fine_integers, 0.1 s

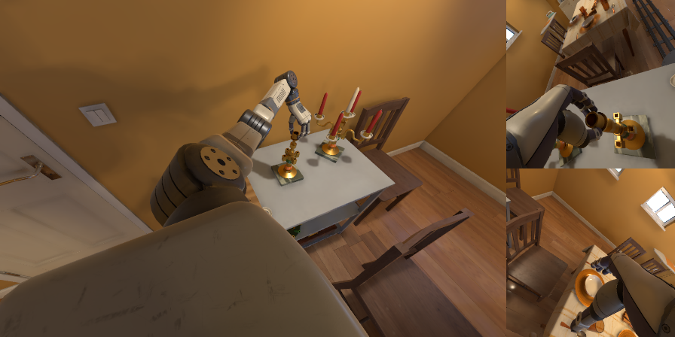R 488 -391 1321, 0 0 -100, 100 0 0, 96, tips 15 -12 123, 21 106 124, 4 106 125, -13 107 122, -28 104 102. L 521 587 1072, 0 0 -100, -39 92 0, 26, tips 15 -25 125, 24 -67 126, 6 -66 125, -10 -42 58, -22 -41 53. Base. Head 66 50. Camera 82 70 1601, 26 59 -77, 92 -40 0
48814,-39078,132071,-22205,-22210,-5,9600,1493,-1202,12307,2112,10564,12424,394,10632,12533,-1255,10668,12163,-2815,10435,10223,52124,58673,107163,-6230,30788,54,2604,1536,-2525,12508,2426,-6677,12575,613,-6583,12530,-972,-4198,5764,-2181,-4115,5255,0,0,0,11586,8725

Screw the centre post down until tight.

48756,-39059,132096,-22209,-22219,-4,9600,1492,-1200,12307,2112,10562,12425,393,10631,12533,-1256,10666,12164,-2815,10434,10224,51999,58610,107162,-12108,28991,34,3186,1538,-2322,12489,2438,-6986,12570,613,-6906,12527,-979,-4174,5781,-2140,-4075,5291,0,1,3,11575,8723
